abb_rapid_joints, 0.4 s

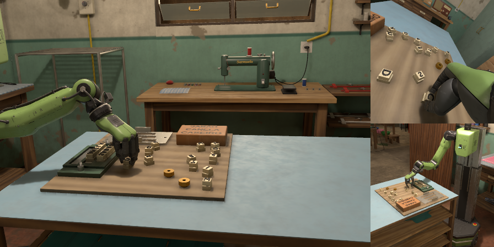R joints 10 21 102 -82 41, 528 -320 35, 4 5 -100, 79 -62 0, 9, tips 15 30 124, 15 62 125, 6 44 70, -10 41 63. Torso joints 734. Base. Camera 572 -1284 407, 12 95 -27, 99 -14 -3
MoveAbsJ [10.2,20.6,102.4,-81.6,41.5], vmax, fine, tool0;
g_MoveTo 8.6;
Set_thumb [15.4,29.7,124.2];
Set_index [15.3,62.5,125.3];
Set_middle [6.4,44.2,70.4];
Set_ring [-9.6,40.6,62.7];
Set_torso [733.8];
Set_base [0.0,0.0,0.0];

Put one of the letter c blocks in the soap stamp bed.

MoveAbsJ [10.2,20.6,102.3,-81.5,41.5], vmax, fine, tool0;
g_MoveTo 14.8;
Set_thumb [16.1,25.1,124.3];
Set_index [15.4,67.4,125.3];
Set_middle [6.2,43.9,70.9];
Set_ring [-9.7,40.6,63.4];
